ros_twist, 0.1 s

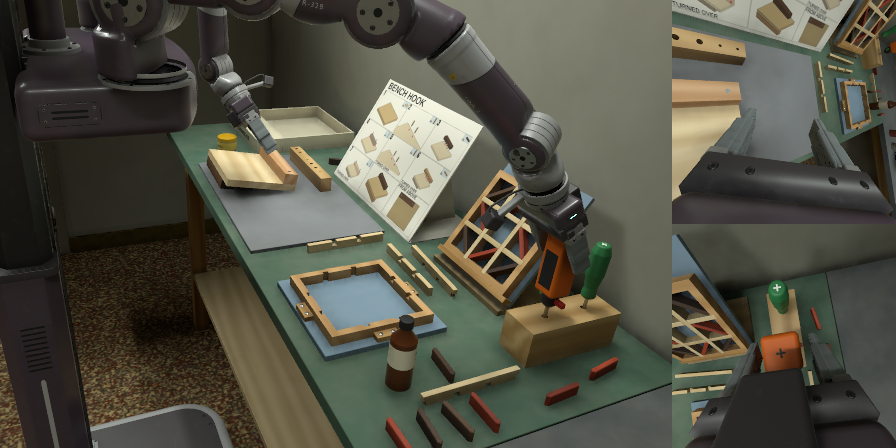R 639 -469 193, 51 -1 -86, -1 -100 1, 68. L 386 228 149, 43 -54 -72, -31 -84 45, 75. Base. Camera -48 -1054 637, 39 80 -45, 91 -41 6

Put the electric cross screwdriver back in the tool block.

right_twist: {linear: {x: -0.113, y: 0.002, z: 0.160}, angular: {x: 0.00, y: 0.00, z: 0.00}}
right_gripper: {position: 0.068}
left_twist: {linear: {x: 0.000, y: 0.000, z: 0.000}, angular: {x: 0.00, y: 0.00, z: 0.00}}
left_gripper: {position: 0.075}
cmd_vel: {linear: {x: 0.000, y: 0.000}, angular: {z: 0.00}}
